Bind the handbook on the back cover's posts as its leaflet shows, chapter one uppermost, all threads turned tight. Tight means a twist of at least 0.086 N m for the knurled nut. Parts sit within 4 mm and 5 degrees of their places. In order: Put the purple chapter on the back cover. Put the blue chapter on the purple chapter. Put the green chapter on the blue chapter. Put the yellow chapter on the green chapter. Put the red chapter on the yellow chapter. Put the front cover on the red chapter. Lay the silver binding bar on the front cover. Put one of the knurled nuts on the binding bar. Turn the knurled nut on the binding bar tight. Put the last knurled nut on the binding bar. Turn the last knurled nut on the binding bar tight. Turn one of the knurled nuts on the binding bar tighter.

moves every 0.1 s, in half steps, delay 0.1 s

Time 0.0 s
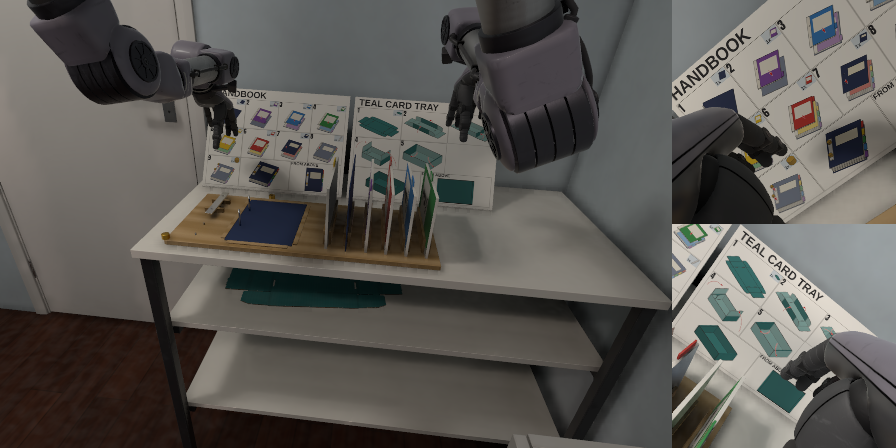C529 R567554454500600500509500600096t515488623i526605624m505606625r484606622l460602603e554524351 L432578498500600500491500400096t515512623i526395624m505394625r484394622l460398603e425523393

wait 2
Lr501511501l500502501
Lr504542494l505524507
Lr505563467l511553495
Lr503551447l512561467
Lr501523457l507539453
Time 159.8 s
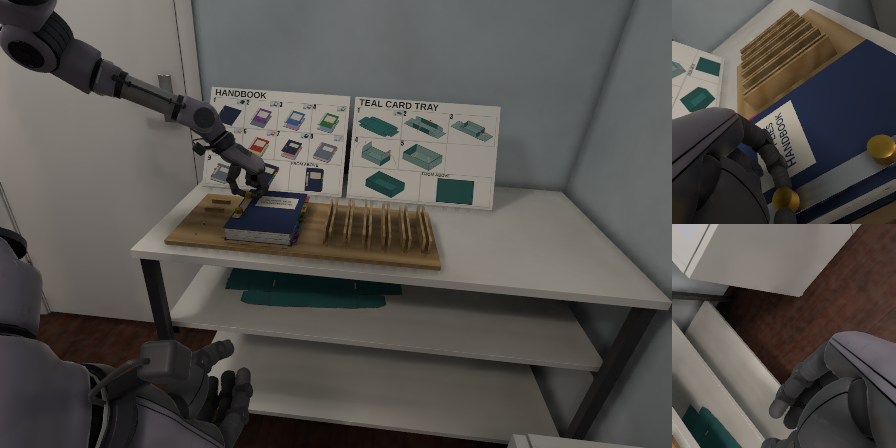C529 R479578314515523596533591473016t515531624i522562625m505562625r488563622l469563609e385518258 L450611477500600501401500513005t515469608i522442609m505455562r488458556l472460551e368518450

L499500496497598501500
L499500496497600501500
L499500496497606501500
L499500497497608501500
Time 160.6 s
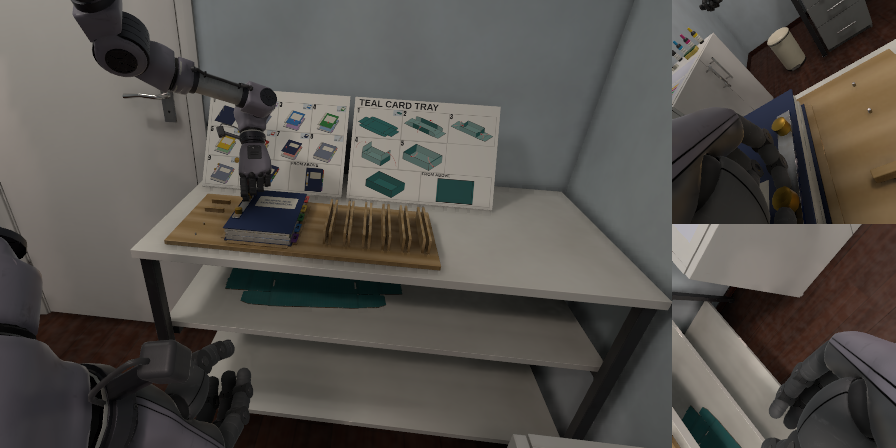C529 R479578314515523596533591473016t515531624i522562625m505562625r488563622l469563609e385518258 L451611476501600500493500600005t515469608i522442609m505455562r488458556l472460551e402522453

L496498501501614503500
L496498501501608503500
L497498501501570503500
L499498502501530503500
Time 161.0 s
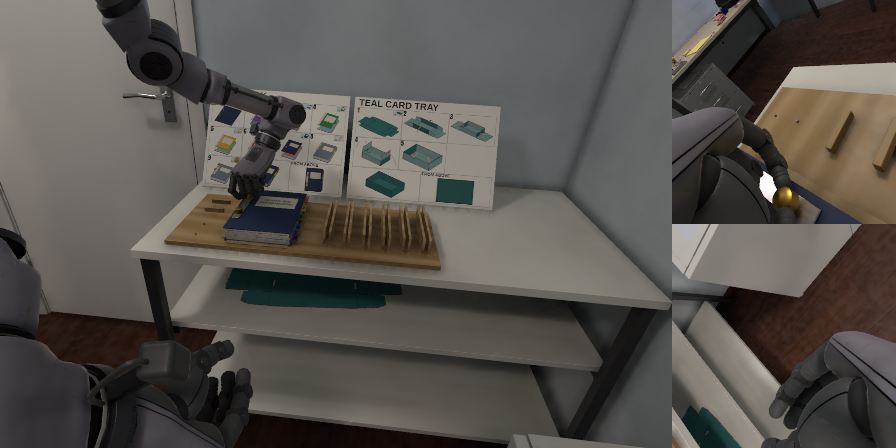C529 R479578314515523596533591473016t515531624i522562625m505562625r488563622l469563609e385518258 L450611475501600499566500576005t515468608i522442609m505455562r488458556l472460551e418524444

hold
hold
hold
hold
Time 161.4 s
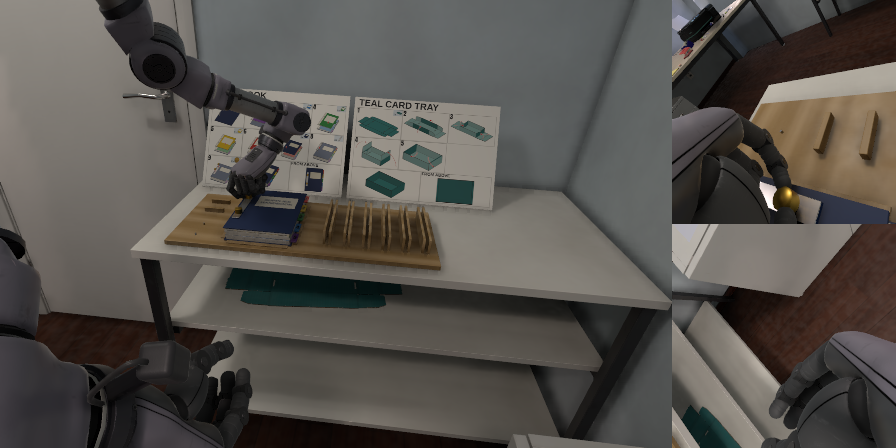C529 R479578314515523596533591473016t515531624i522562625m505562625r488563622l469563609e385518258 L450611475500600499575501566005t515469608i522442609m505455562r488458556l472460551e420525442

L499498502502498501500t501494498i499506497
L499498502502492501500t500501500i500501500
L499498502500478500500i500499500
L502498501500458500500
L501498503501428498500t500501500i500499500
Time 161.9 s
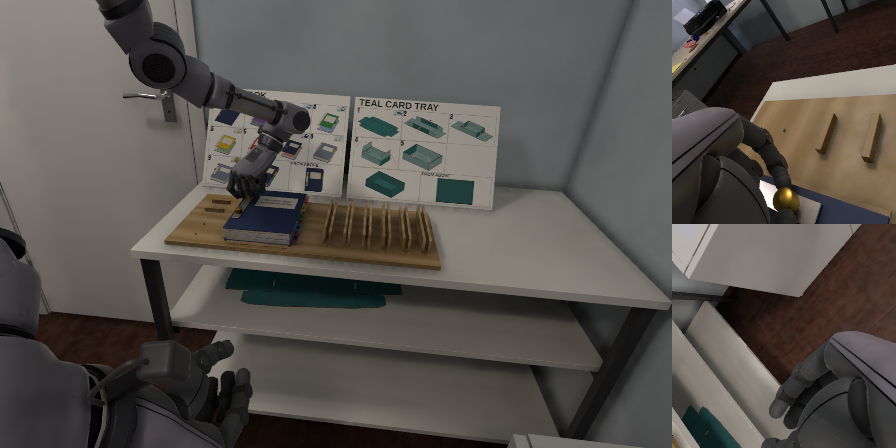C529 R479578314515523596533591473016t515531624i522562625m505562625r488563622l469563609e385518258 L450610475500600500567500574007t515470608i522441610m505455562r488458556l472460551e419524444

L502500501501404498500i500499500
L501500503498392499500t500505499i500496499
L501500503498390499500t500504500i500495499
L501498503499388497500t500502500m500501502r500501502l500501502
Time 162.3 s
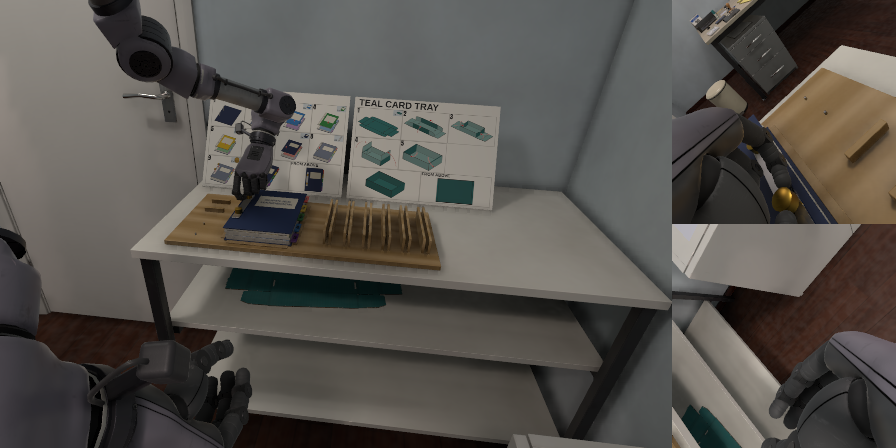C529 R479578314515523596533591473016t515531624i522562625m505562625r488563622l469563609e385518258 L450610476499600501506499600011t515473608i522438609m505455562r488458556l472460551e404522452

L499500502499390497500t501499500m500501506r500501505l500501504
L500500500499388497500t501499500m500500507r500501505l501502505
L500500500499388496500m500500506r500501506l500502505
L497500501499392496500i500500501m500500506r500501505l500501504
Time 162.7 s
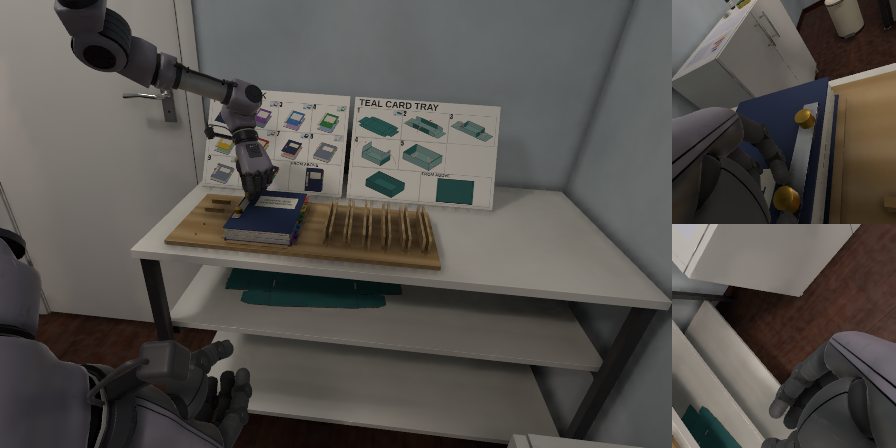C529 R479578314515523596533591474016t515531624i522562625m505562625r488563622l469563609e386518258 L451610477498600500433499574013t515473608i523435609m505456569r488459561l473462556e380519455

L497500501501396498500r500501504l500500503
L498500499501402498500
L499500497501410496500m500500501r500500501
L498500499503416497500
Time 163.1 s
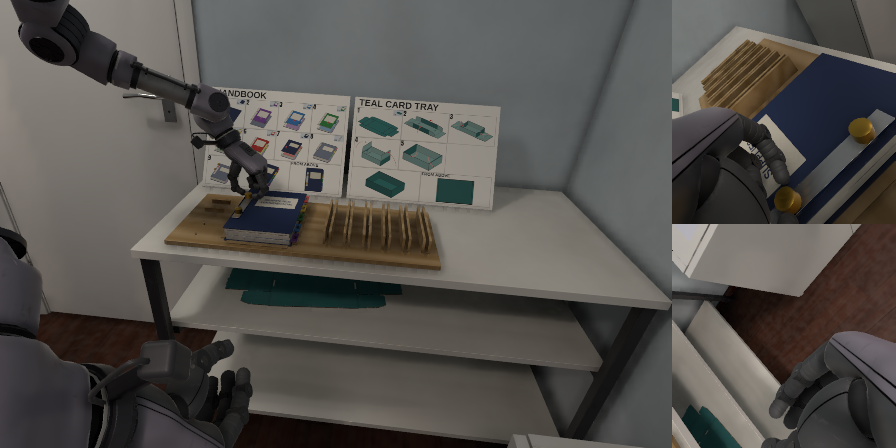C529 R479578314515523596533591473016t515531624i522562625m505562625r488563622l469563609e385518258 L450610477498600499402498520013t515473608i523435610m505456573r489460565l473462559e369518450

L500500500503420497500
L501500498503420497500
L499500497503418499500
L499502497502412501500
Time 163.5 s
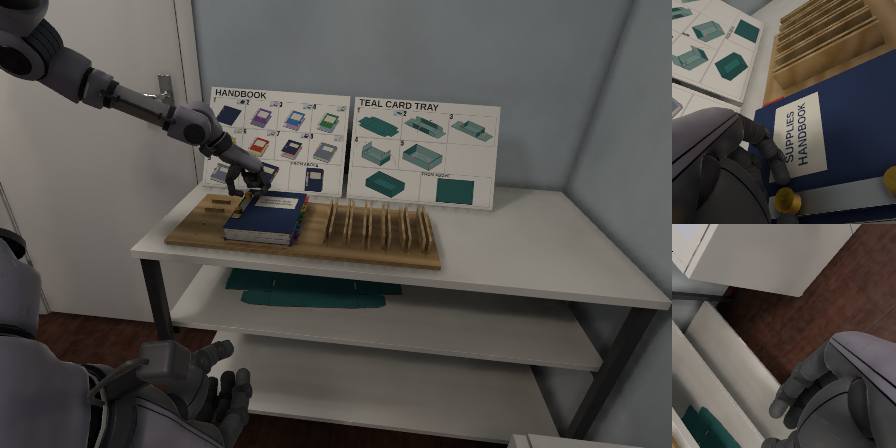C529 R479578314515523596533591473016t515531624i522562625m505562625r488563622l469563609e385518258 L450610477500600499410499457013t516473608i523435610m505456574r489460566l473462559e364525433

L499502497502406501500
L501500498503400499500
L499500497504394501500
L499500497504390501500
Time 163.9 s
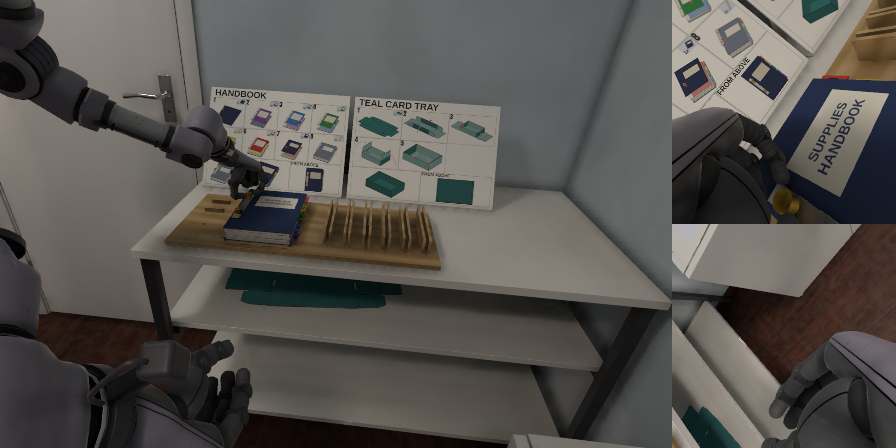C529 R479578314515523596533591473016t515531624i522562625m505562625r488563622l469563609e385518258 L449610477500600499449499414013t516473608i523435610m505456574r489460566l473462559e369529425

L499500497502386501500
L499500497501386503500
L499500496501386503500
L502498494501390503500
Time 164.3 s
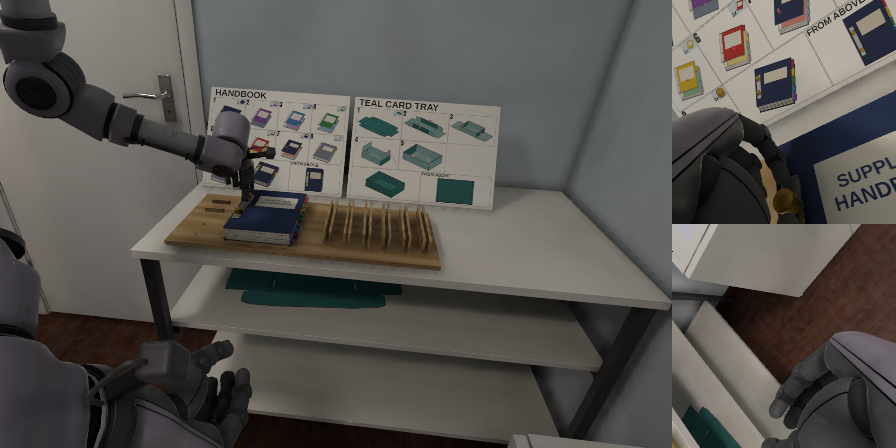C529 R478578314515523596533591473016t515531624i522562625m505562625r488563622l469563609e385518258 L449610477501600499525499403013t516473608i523435610m505456574r489460566l473462559e385535418

L499500496499388504500
L501498496499388504500
L503498497499388504500
L503500497499386502500
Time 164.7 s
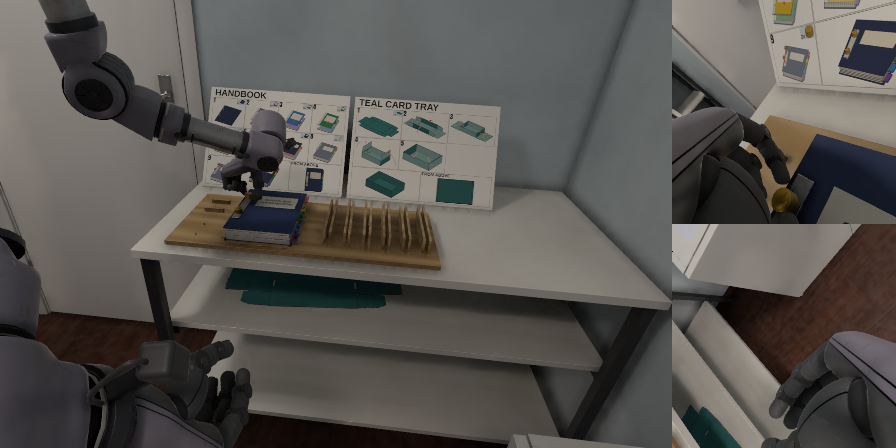C529 R479578314515523596533591473016t515531624i522562625m505562625r488563622l469563609e385518258 L449610476501600501591499458013t516473608i523435610m505456574r489460566l473462559e409533425

L501502496497394501500
L501500498497432503500
L499498497497474503500
hold
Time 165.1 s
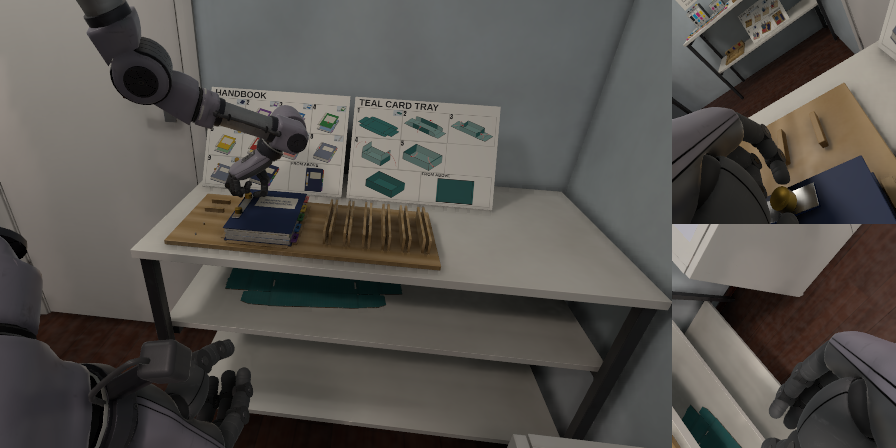C529 R479578314515523596533591473016t515531624i522562625m505562625r488563622l469563609e385518258 L449611476500600501599499514013t516473608i523435610m505456574r489460566l473462559e417529432

hold
Lt500498500i500502499
Lt500495500i500505499
Li500505500
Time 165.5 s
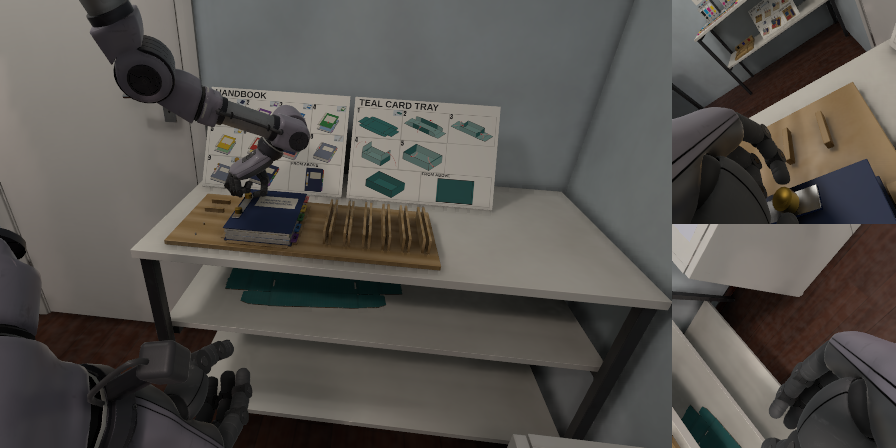C529 R479578314515523596533591473016t515531624i522562625m505562625r488563622l469563609e385518258 L449611476500600500599500517012t516473608i523435610m505456574r489460566l473462559e418529433

Li500505500
Lt500502500i500502500
Lt501499499i500502499r500500499
L500500500t501495498i500504497m500500497r500500497l500500497
Lt501492497i500506496
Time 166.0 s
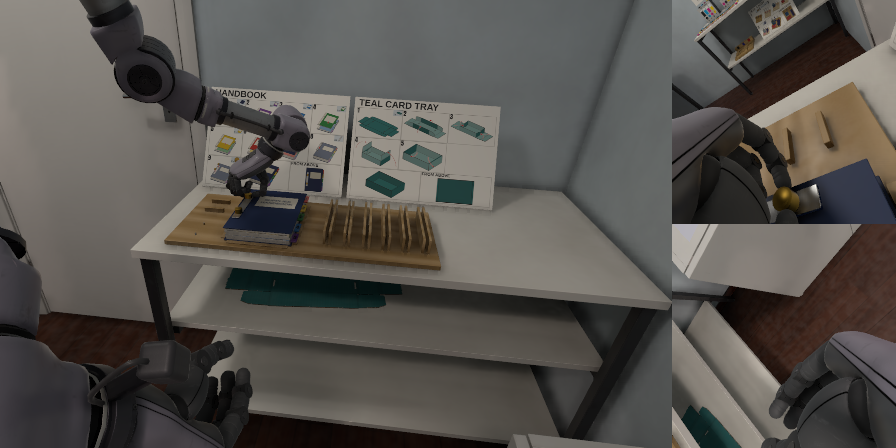C529 R479578314515523596533591473016t515531624i522562625m505562625r488563622l469563609e385518258 L449611475500600500599500516007t516471608i522440609m505456574r489460566l473462559e418529433

L499500502500508500500m500500497r500500497
L497500501500544500500t501492497i500507497m500500497r500500497l500500498
L497500503501586498500m500500497l500500498
L495500503501608498500t501492497i499508497m500500497r500500497l500500498
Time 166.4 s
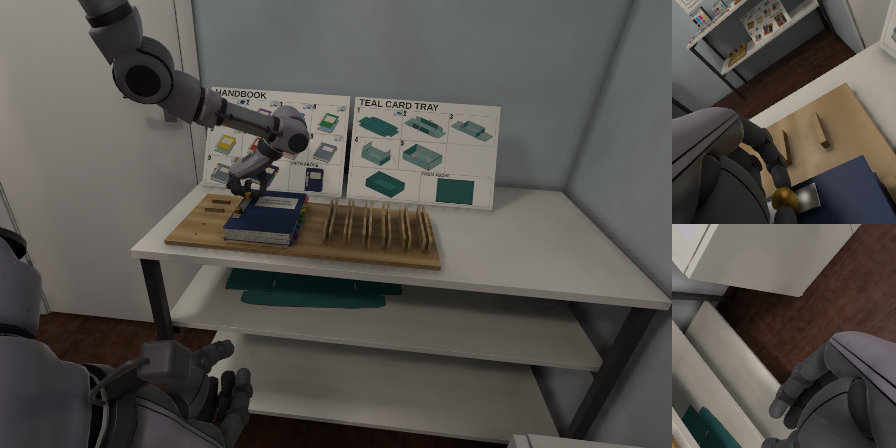C529 R479578314515523596533591473016t515531624i522562625m505562625r488563622l469563609e385518258 L449611476500600500600500504005t515469608i522441608m505456570r489460562l473462556e416530431

L497500503502616501500t501490496i499509496m500500497r500499497l500499498
L497500503502616501500t501489495i499510495m500500497l500499498
L499500504501616498500t502489496m500500497r500499498l500499498
L499500504501612498500m500500497r500499498l500499498
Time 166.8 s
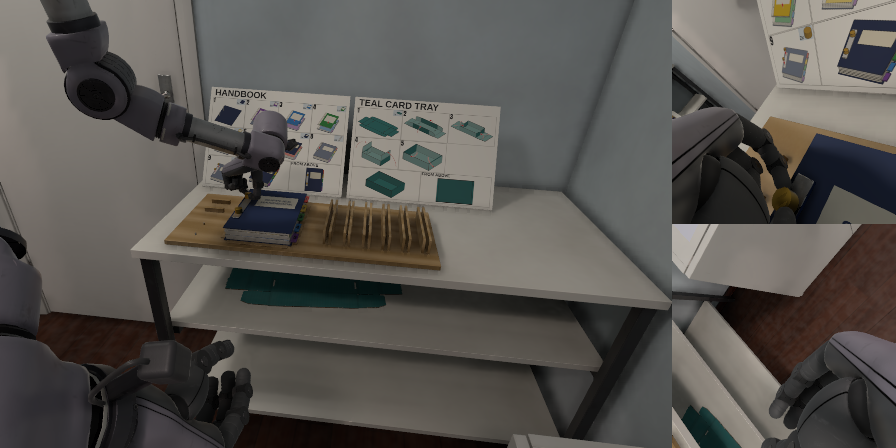C529 R479578314515523596533591473016t515531624i522562625m505562625r488563622l469563609e385518258 L449611476500600500573500432005t515468608i522442609m505456566r488459558l473461553e401535421

L499500502501612498500m500499498
L501500503501612498500
L501500503501610498500
L501500503501610498500
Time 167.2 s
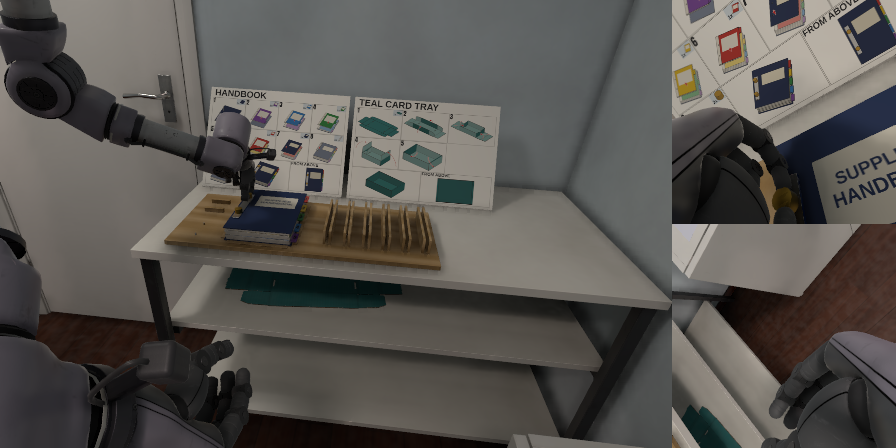C529 R479578314515523596533591473016t515531624i522562625m505562625r488563622l469563609e385518258 L449611477499600500493500400005t515468608i522441609m505455563r488458556l472460552e376533420

L502500501499606497500
L502500501498602499500
L502500501498598499500
L502500501499590497500
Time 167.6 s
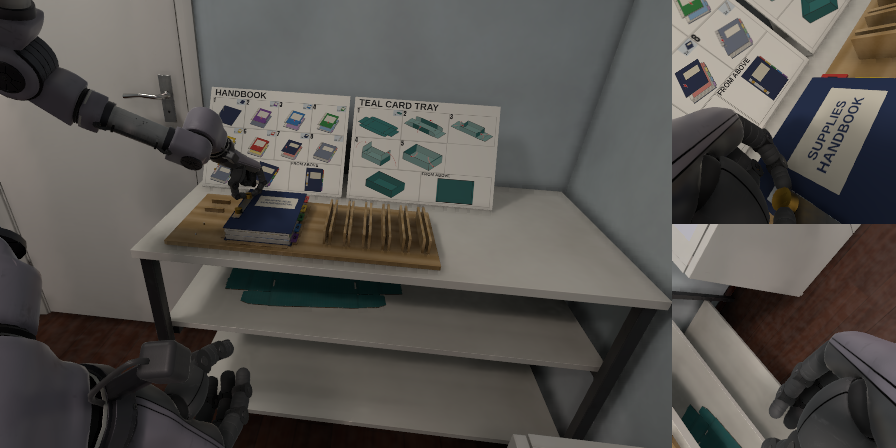C529 R479578314515523596533591474016t515531624i522562625m505562625r488563622l469563609e385518258 L449611477499600500434500425005t515468608i522441609m505455563r488458556l472460551e367528427

L500500500499582497500
L500500500500580500500
L501500498499582502500
L501500498497584501500
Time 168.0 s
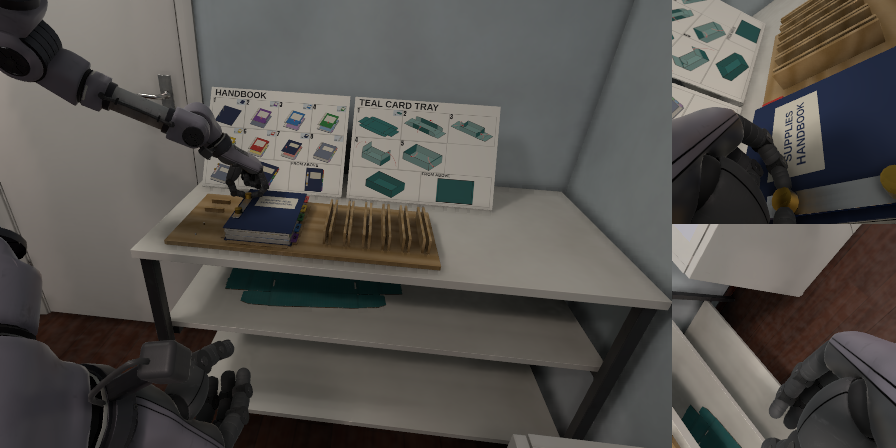C529 R479578314515523596533591473016t515531624i522562625m505562625r488563622l469563609e385518258 L450611477500600501401500483005t515468608i522441609m505455563r488458556l472460551e365521443

L501500498497586501500
L501500498498592499500
L501500496498598499500
L501500496496604501500
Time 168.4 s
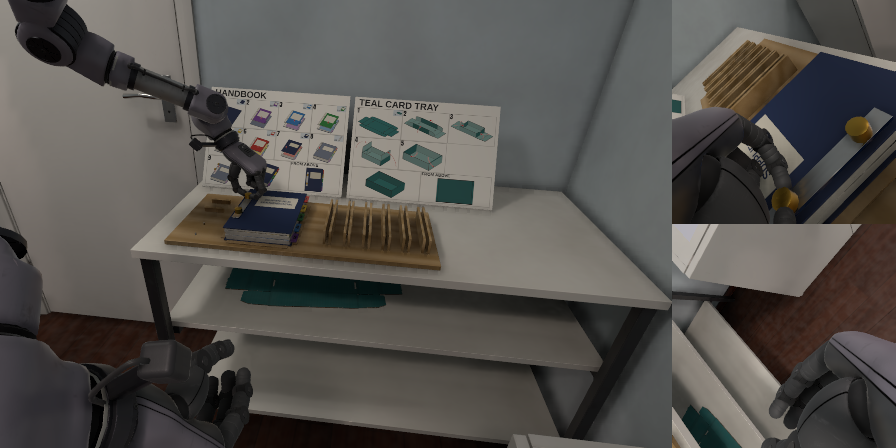C529 R479578314515523596533591473016t515531624i522562625m505562625r488563622l469563609e385518258 L450611477500600502407499536005t515468608i522441609m505455563r488458556l472460551e371518452

L499500496497606501500
L499500496497606501500
L499500496499610502500
L497500497499614502500
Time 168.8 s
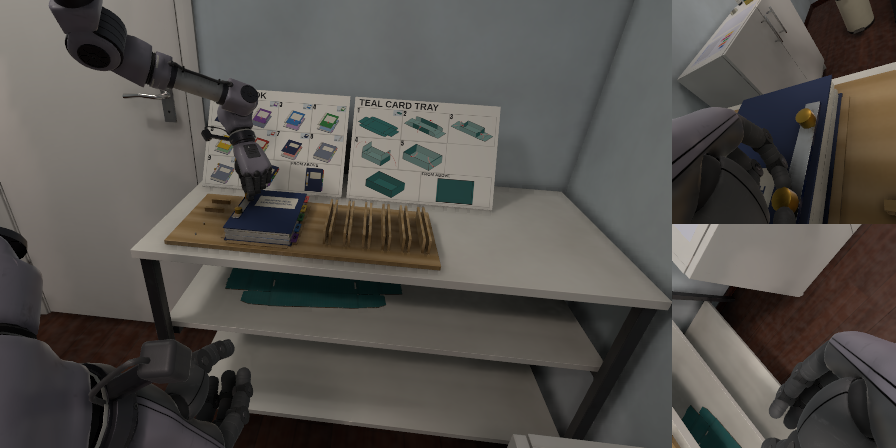C529 R479578314515523596533591473016t515531624i522562625m505562625r488563622l469563609e385518258 L450611476501600501464500593005t514468608i522441609m505455563r488458556l472460551e396521454

L497500497499612502500
L497500497501614504500
L497500497501616504500
L497498497501606503500
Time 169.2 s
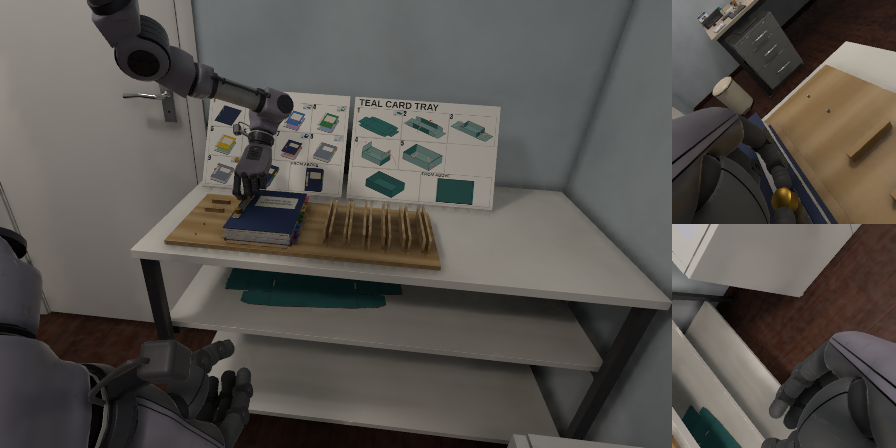C529 R479578314515523596533591473016t515531624i522562625m505562625r488563622l469563609e385518258 L450611476501600500542499591005t514468608i522441609m505455563r488458556l472460551e416523446

L497498497499570502500t503489495m500500499r500499499l500499499
hold
hold
hold
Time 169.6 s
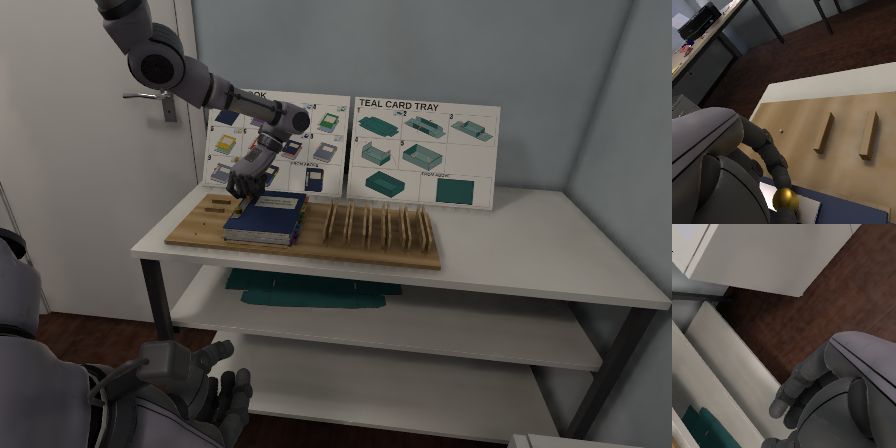C529 R479578314515523596533591473016t515531624i522562625m505562625r488563622l469563609e385518258 L450611475500600499575500566005t515468608i522442609m505455562r488457556l472460551e420525442

L499498502502498501500t502491496i499508496
L499498502502494501500t501497499i500503499
L500498500500478500500t500501500i500499500
L500498500500458500500
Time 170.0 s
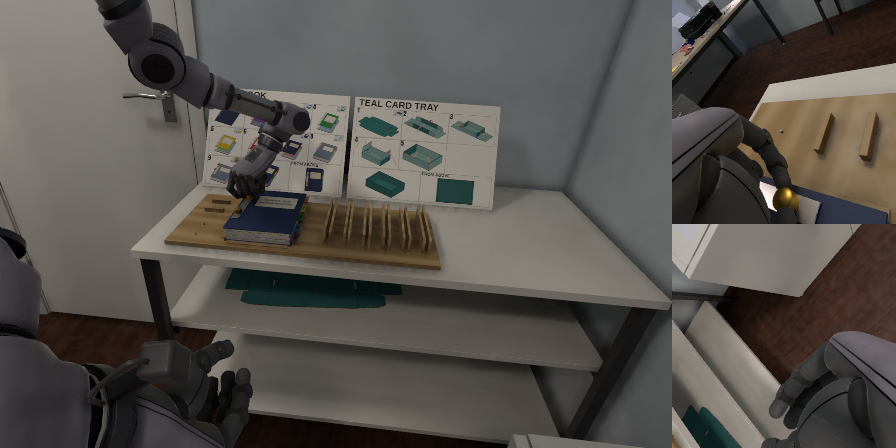C529 R479578314515523596533591473016t515531624i522562625m505562625r488563622l469563609e385518258 L450610475500600500574500568005t515469608i522441610m505455562r488457555l472460551e420525442

L501498503500428500500t500501500
L501500503500404500500i500499500
L501500503501390498500t500503500i500497500
L501498503499388497500t500504500i500495500
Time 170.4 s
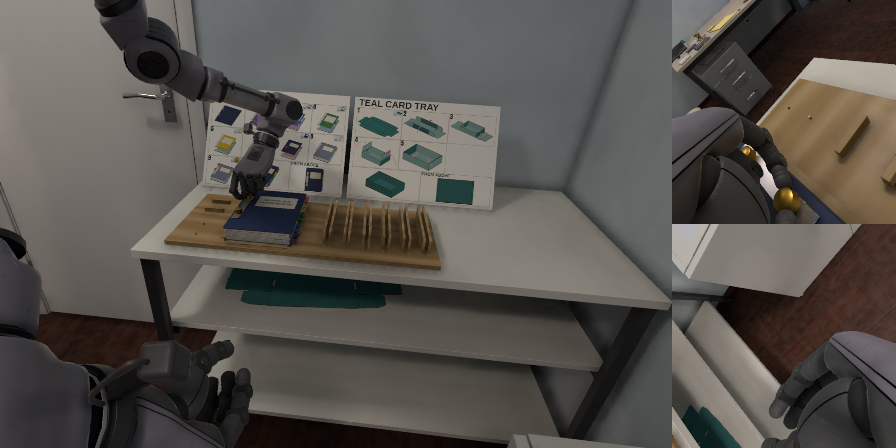C529 R479578314515523596533591473016t515531624i522562625m505562625r488563622l469563609e385518258 L450610476499600501536500593008t515470608i522440610m505455562r488457555l472460551e414523448

L501498503499388497500i500496499
L501498503499388497500t501500500i500497500m500501505r500502505l500502504
L499500502499388497500m500501506r500503506l501503505
L497500501499388497500m500500506r500503507l501502506
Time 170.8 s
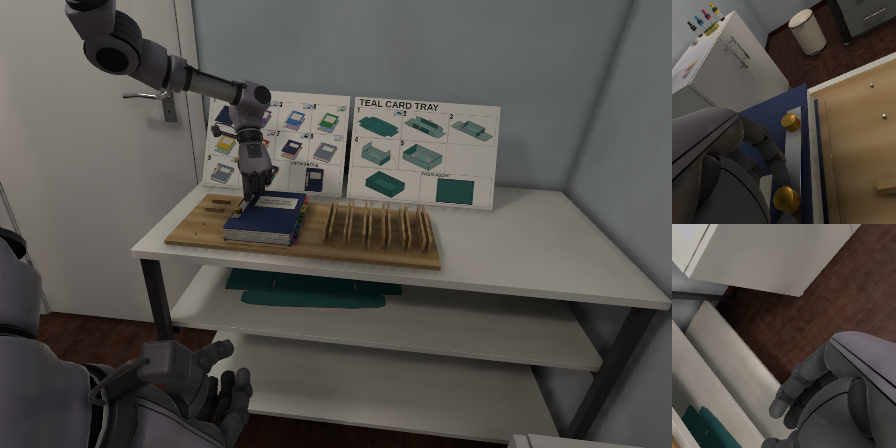C529 R479578314515523596533591473016t515531624i522562625m505562625r488563622l469563609e386518258 L450610476499600501451498587013t515473608i523435609m505456565r488459558l472461553e386520455

L499500502499388496500m500500506r500501506l500501505
L499500502501392496500m500500506
L498500499501402496500l500500502
L499500497501410496500r500500501l500500501
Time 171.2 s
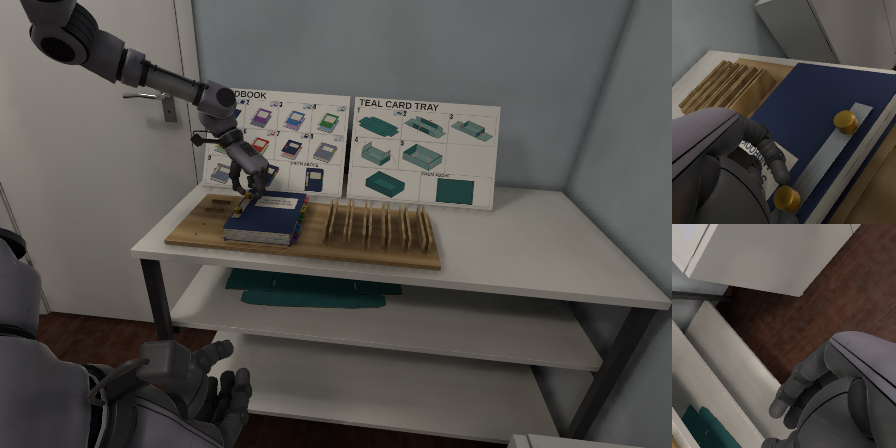C529 R479578314515523596533591473016t515531624i522562625m505562625r488563622l469563609e385518258 L450610477498600500407498537012t516473608i523434610m505456572r489460565l473462558e372518453

L500500500501416496500r500500501
L500500500501418496500
L501498498503418499500
L501500498503420499500
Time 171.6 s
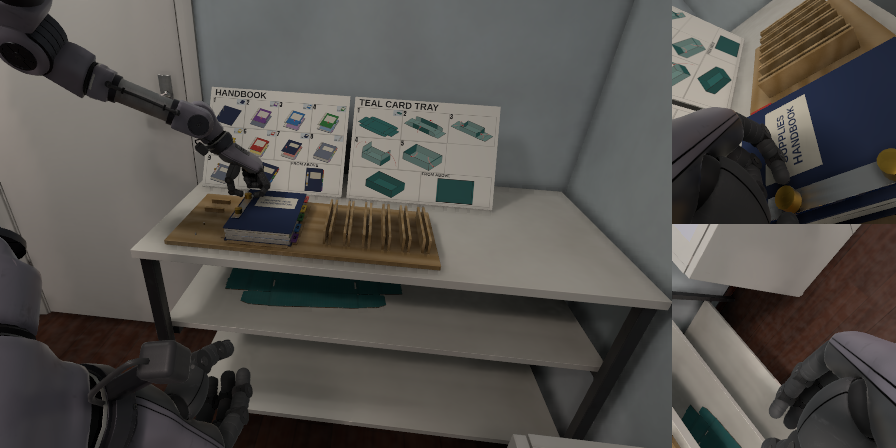C529 R479578314515523596533591473016t515531624i522562625m505562625r488563622l469563609e385518258 L449610477499600499403499476012t516473608i523434610m505456574r489460566l473462559e364522440

L501500498503412499500
L498502499503406499500
L499500497502400501500
L498500499502394501500
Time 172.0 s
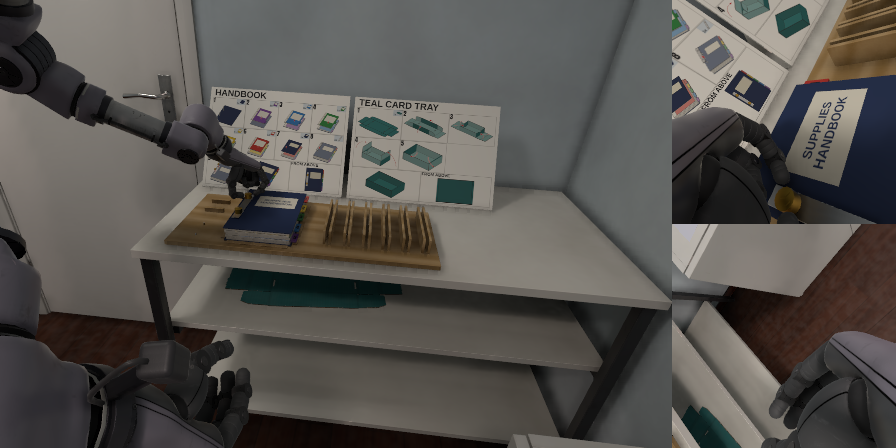C529 R479578314515523596533591473016t515531624i522562625m505562625r488563622l469563609e385518258 L449610477500600499434499425012t516473608i523434610m505456574r489460566l473462559e366528427

L501500498504390501500
L501500498504386501500
L501498496501388503500
L501498498501388503500
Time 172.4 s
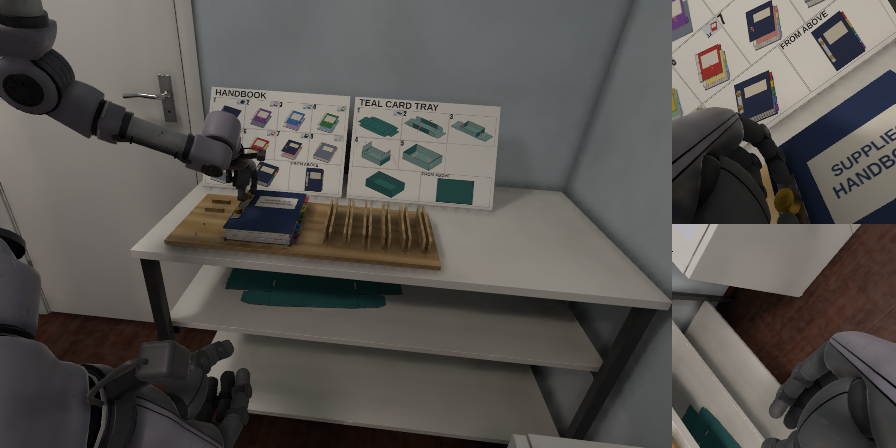C529 R479578314515523596533591473016t515531624i522562625m505562625r488563622l469563609e385518258 L449610477501600500515500401012t516473608i523434610m505456574r489460566l473462559e385535418

L501500496499388502500
L501500496499388502500
L501498496499388504500
L501498496499390504500
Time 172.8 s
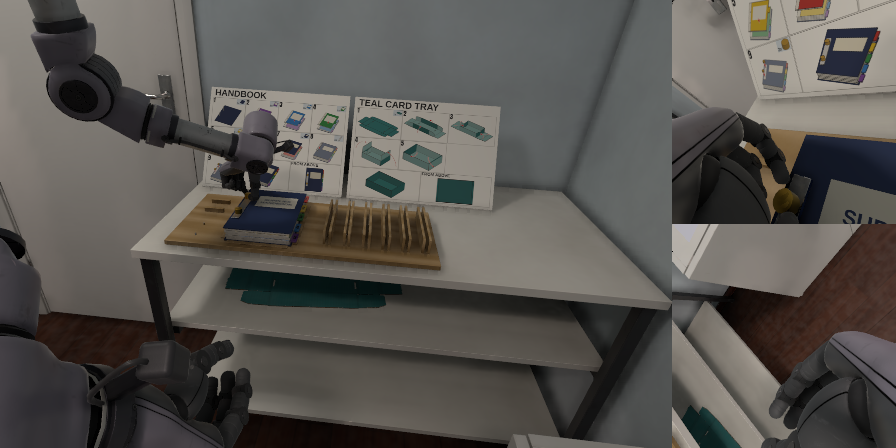C529 R479578314515523596533591473016t515531624i522562625m505562625r488563622l469563609e385518258 L449610476502600500575499434012t516473608i523434610m505456574r489460566l473462559e400535421

L503500497499388504500
L503502499499396502500
L503500499499432502500
L499498497497472501500
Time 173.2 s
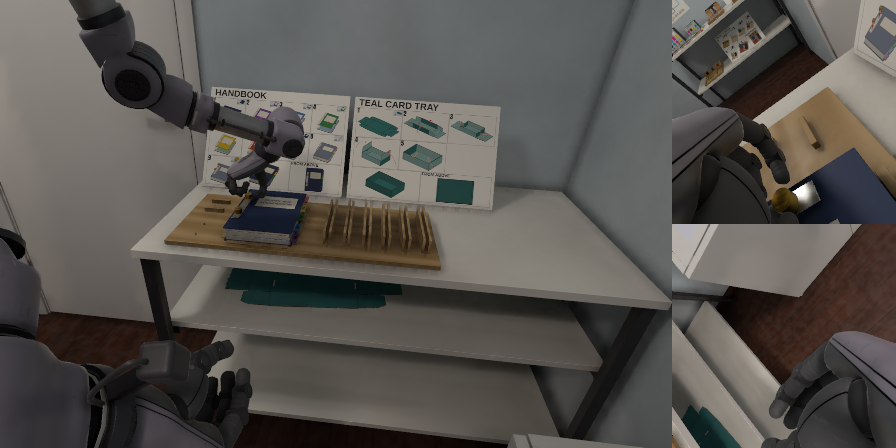C529 R479578314515523596533591473016t515531624i522562625m505562625r488563622l469563609e385518258 L449611476501600501599499511012t516473608i523434610m505456574r489460566l473462559e417530432

hold
L500500500
hold
hold
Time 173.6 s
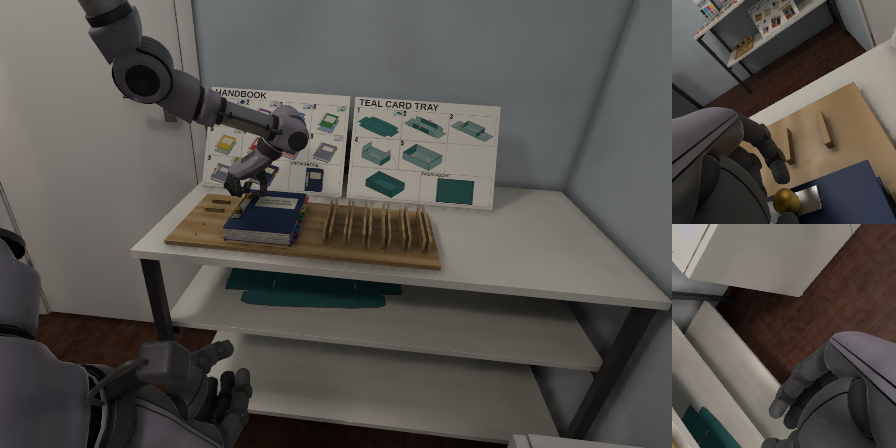C529 R479578314515523596533591473016t515531624i522562625m505562625r488563622l469563609e385518258 L449611475500600500599500517012t516473608i523434610m505456574r489460566l473462559e417529433

Lt500499500i500502500
Lt500495500i500505500
hold
Lt500499500i500505500
Lt500501499i500501499
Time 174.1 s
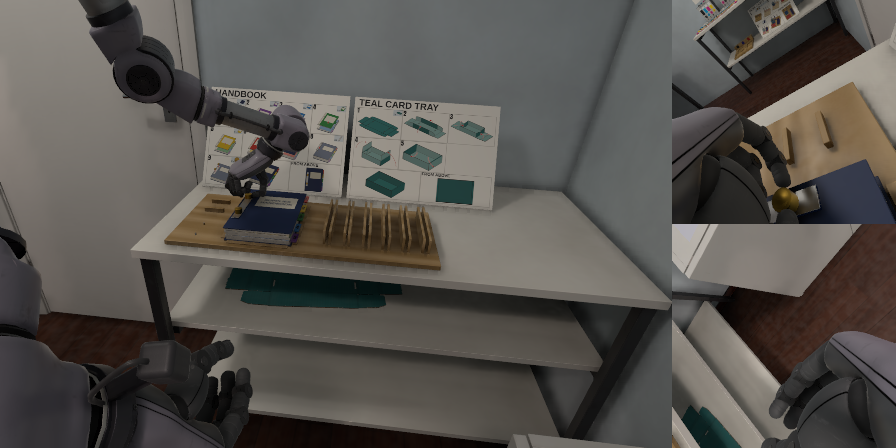C529 R479578314515523596533591473016t515531624i522562625m505562625r488563622l469563609e385518258 L449611476500600500599500517008t515470609i522438610m505456574r489460566l473462559e417529433

Lt501497498i500503498m500500499r500500499l500500499
Lt501492497i499507496m500500497r500500497l500500497
Lt501489496i499509495
L500500500500508500500m500500497r500500497
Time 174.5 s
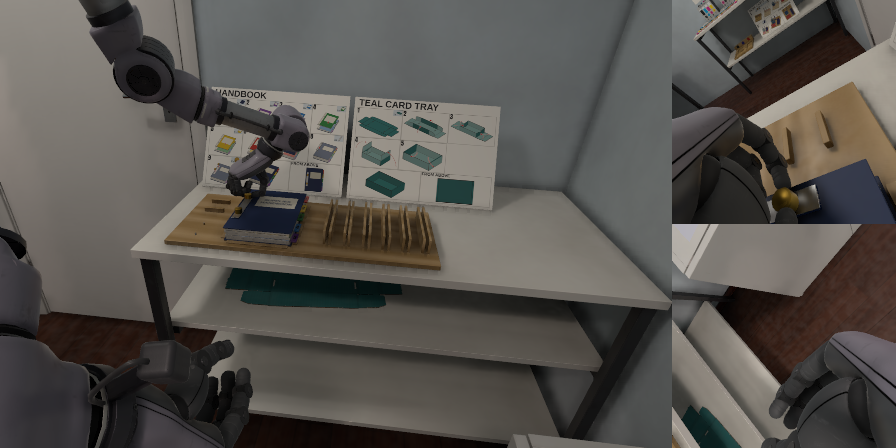C529 R479578314515523596533591473016t515531624i522562625m505562625r488563622l469563609e385518258 L449611476500600500599500517005t516469608i522441608m505456572r489460564l473462557e417529433

L497500501500546500500t501488495i499510495m500500497r500500497l500500498
L497500501500588500500m500500497l500500498
L497500501500610500500m500500497r500500497l500500498
L497500501502616501500m500500497r500499497l500499498
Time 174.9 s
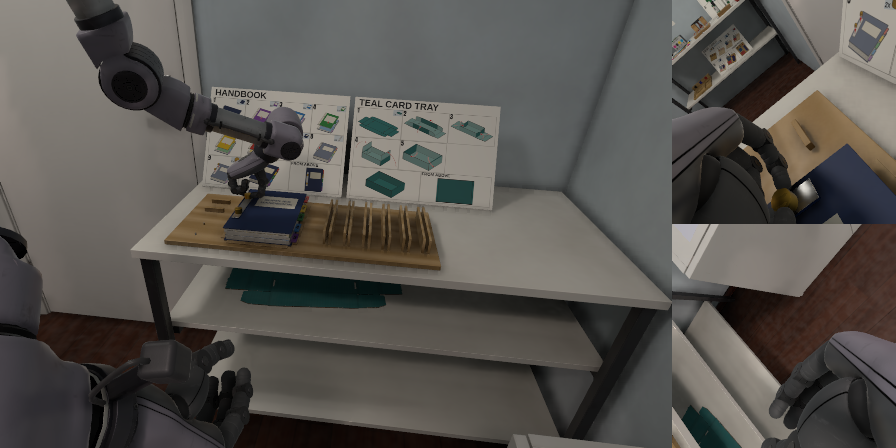C529 R479578314515523596533591473016t515531624i522562625m505562625r488563622l469563609e385518258 L449611476500600499594500466005t514468608i522442609m505456568r489460560l473462554e410533425

L497500501503614499500
L497500503501614498500t503489496m500500497r500499498l500499498
L499500504500614500500
L499500504500612500500m500499498r500499498l500499498
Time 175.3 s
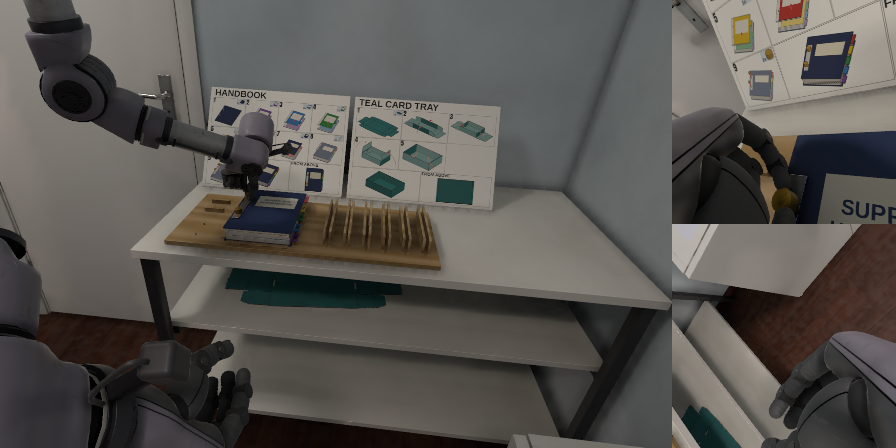C529 R479578314515523596533591473016t515531624i522562625m505562625r488563622l469563609e385518258 L449611476500600500549500413005t515469608i522442609m505456565r488459558l473461553e395535419

L499500502501610498500
L501500503501612498500
L501500503499610497500
L501500503499606497500
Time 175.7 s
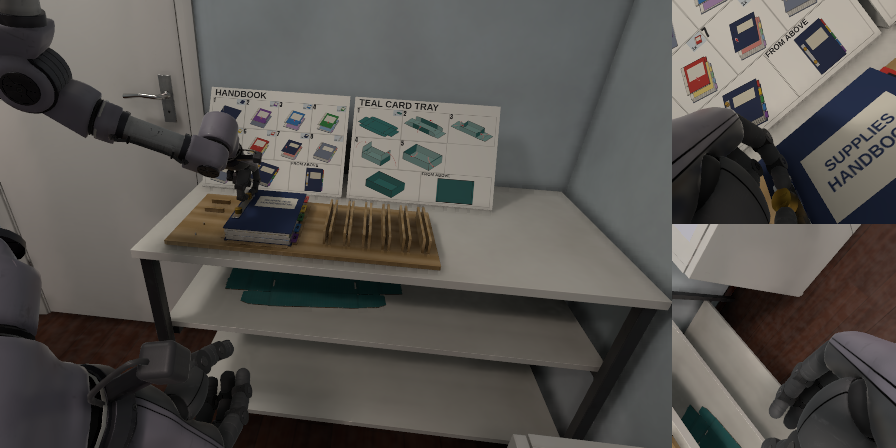C529 R479578314515523596533591473016t515531624i522562625m505562625r488563622l469563609e385518258 L449611477499600500474500403005t515469608i522442609m505455563r488458556l472461551e376533420

L501500503499600497500
L502500501499598497500
L502500501498590499500
L501500503500584500500
